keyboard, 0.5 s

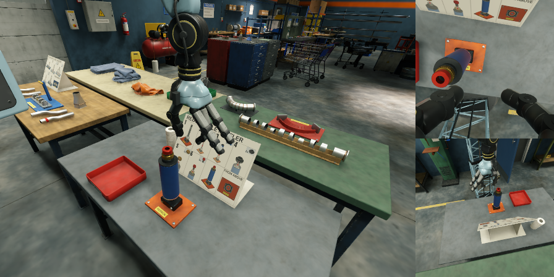R -41 317 509, 0 100 0, 85 0 -53, 50, tips 0 -41 176, 30 124 158, 0 33 178, -30 124 158. Base. Camera 702, 2 54 84, 100 -4 0

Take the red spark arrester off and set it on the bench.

> a63 f28 w52 e35 x6 thumb 0 10 -1 index 0 0 -1 middle 0 1 0 ring 0 0 -1
